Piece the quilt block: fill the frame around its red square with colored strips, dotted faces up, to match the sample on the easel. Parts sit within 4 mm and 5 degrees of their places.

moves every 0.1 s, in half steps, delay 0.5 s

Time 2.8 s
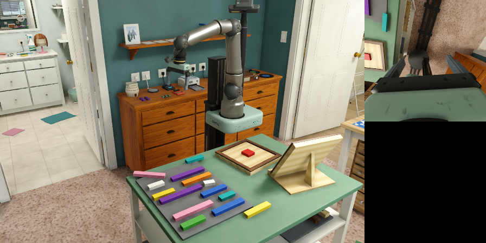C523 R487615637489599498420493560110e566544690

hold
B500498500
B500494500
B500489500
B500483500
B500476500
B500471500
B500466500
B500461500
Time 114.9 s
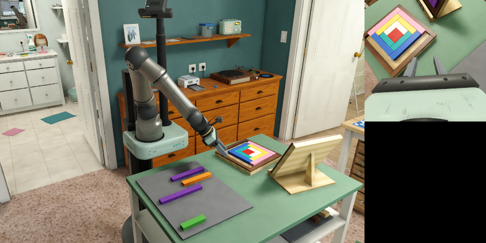C523 R543673557564576497496499400043e444561563

R411508469503466496500e429546499
R411512470502470499500e439542501
R423518475502478499500e456532503
R443524483502488499500e471522502
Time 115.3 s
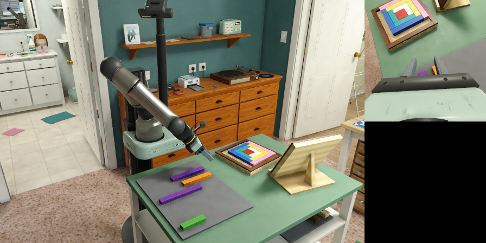C523 R524673549566574515523499403046e418572558

R475526495e488516495
R499526503e502512487
R507518505e506506490
R504508503e503502494
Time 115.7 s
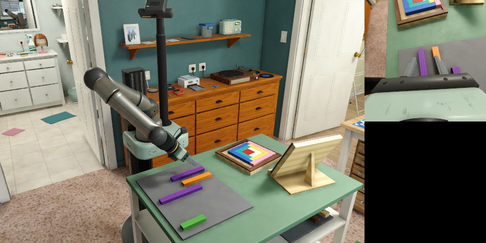C523 R504675542562571533547499412046e401582558

R503502501e503500496
R503502501e502500499
Re501500502
hold
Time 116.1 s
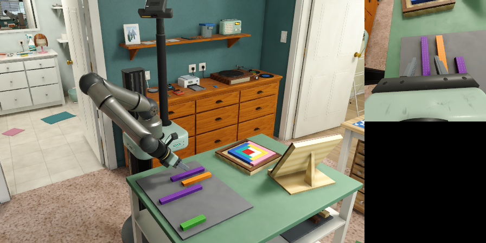C523 R496680540561570537552500415046e398587557

hold
hold
R510514506
R518530513
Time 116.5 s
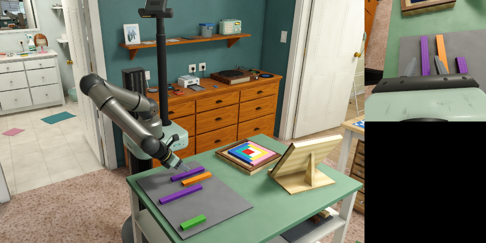C523 R497682540561571537552500415046e398587556

R518532513
R514524509498500501490
R509516504
R505508502
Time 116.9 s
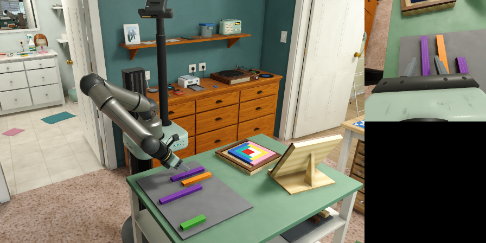C523 R498683541561571537552500415046e399588555

hold
hold
R500500500500500500476
hold
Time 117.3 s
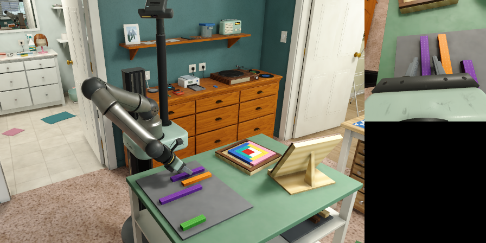C523 R501688543560571537552500415036e401590552

hold
hold
hold
hold
